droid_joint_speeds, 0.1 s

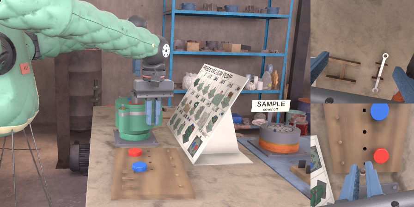R joints -41 113 39 124 101 -76 -53, 614 -402 129, 1 0 -100, -98 -18 -1, 12. L joints 99 46 -84 126 -79 96 -96, 592 120 207, 0 0 -100, -6 100 0, 110. Torso joints 548. Camera 508 -1324 389, 12 97 -22, 99 -11 3

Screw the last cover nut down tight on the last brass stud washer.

[0.20, 0.14, 0.15, 0.27, 0.23, -0.11, -0.12, 0.93, 0.00, 0.00, 0.00, 0.00, 0.00, 0.00, 0.00, 0.00, -0.001]
